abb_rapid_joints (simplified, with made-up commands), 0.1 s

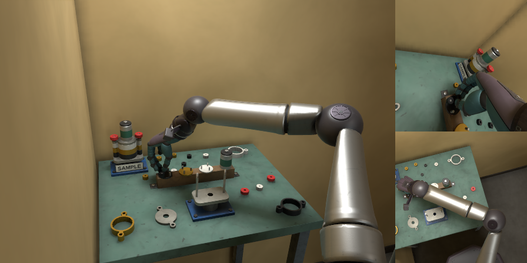R joints 37 60 79 81 -62 49 6, 658 117 61, 0 0 -100, 82 57 0, 7, tips 15 35 124, 24 58 125, 6 57 125, -10 43 56, -22 42 51. Torso joints 555. Base. Camera -135 406 585, 80 -42 -43, -45 -89 2
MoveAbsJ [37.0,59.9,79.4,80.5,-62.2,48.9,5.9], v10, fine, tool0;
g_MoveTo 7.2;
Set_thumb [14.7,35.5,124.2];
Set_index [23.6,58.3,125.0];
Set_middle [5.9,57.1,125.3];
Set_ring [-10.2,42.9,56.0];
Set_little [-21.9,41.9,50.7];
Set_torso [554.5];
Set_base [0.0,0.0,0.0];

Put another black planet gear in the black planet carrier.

MoveAbsJ [37.0,60.1,79.0,80.9,-62.4,48.3,6.1], v30, fine, tool0;
g_MoveTo 0.0;
Set_thumb [15.4,42.7,122.0];
Set_index [22.9,55.0,123.9];
Set_middle [5.6,53.1,123.5];
Set_ring [-10.7,43.4,55.6];
Set_little [-21.3,41.0,51.3];
Set_base [0.0,-0.1,0.0];
